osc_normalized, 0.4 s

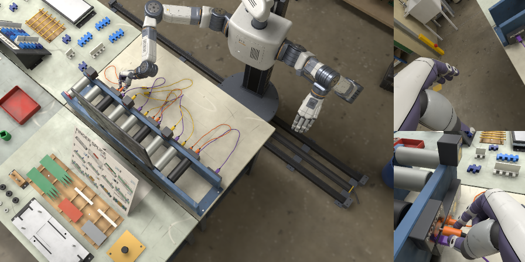R 620 -491 123, 58 -12 -81, -21 -98 0, 2, tips 16 34 125, 16 58 126, 6 45 62, -10 43 56, -22 42 51. L 451 399 417, 0 0 -100, -100 0 0, 96, tips 15 12 123, 21 -106 124, 4 -106 125, -13 -107 122, -28 -104 102. Base. Camera 1215 407 1880, -31 -22 -93, -52 85 -3

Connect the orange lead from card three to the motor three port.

[0.037, -0.006, 0.001, 0.000, 0.000, 0.000, 1.00, 0.004, 0.008, -0.003, 0.000, 0.000, 0.000, 0.000, 0.000, 0.000, 0.000, 0.000, 0.000, 0.000, 0.000, 0.000, 0.000, 0.000, 0.000, 0.000, 0.000, 0.000, -1.00, 0.000, 0.000, 0.000, 0.000, 0.000, 0.000, 0.000, 0.000, 0.000, 0.000, 0.000, 0.000, 0.000, 0.000, 0.000, 0.000, 0.000, 0.000]
